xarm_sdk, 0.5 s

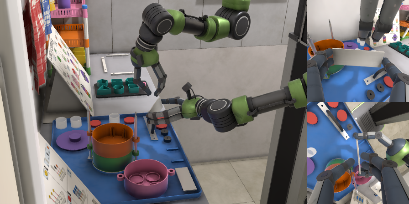R 428 -43 212, -22 13 -97, -84 48 25, 13, tips 0 -16 145, 12 14 147, -12 14 147. L 414 -18 156, 84 -48 -26, -50 -87 0, 106, tips 0 62 146, 12 -61 147, -12 -60 147. Base. Camera 660 1103 761, -18 -87 -45, -98 19 2
right.set_servo_cartesian([428.1, -43.2, 212.4, 165.3, 0.0, -120.0])
right.set_gripper_position(86)
right.move_thumb(0.0, -15.6, 145.3)
right.move_index(11.5, 14.3, 146.8)
right.move_middle(-11.5, 14.3, 146.8)
left.set_servo_cartesian([413.6, -17.8, 155.6, 179.1, -75.1, -29.1])
left.set_gripper_position(713)
left.move_thumb(0.0, 62.2, 145.8)
left.move_index(11.5, -60.9, 147.0)
left.move_middle(-11.5, -60.5, 147.0)
base.move(0.0, 0.0, 0.0)

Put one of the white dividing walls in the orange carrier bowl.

right.set_servo_cartesian([423.0, -41.1, 194.5, 165.1, -0.8, -120.0])
right.set_gripper_position(152)
right.move_thumb(0.0, -20.1, 145.3)
right.move_index(11.5, 18.8, 146.8)
right.move_middle(-11.5, 18.8, 146.8)
left.set_servo_cartesian([413.6, -17.8, 155.6, 179.1, -75.1, -29.2])
left.set_gripper_position(613)
left.move_thumb(0.0, 53.8, 147.6)
left.move_index(11.5, -54.6, 148.0)
left.move_middle(-11.5, -53.0, 148.0)
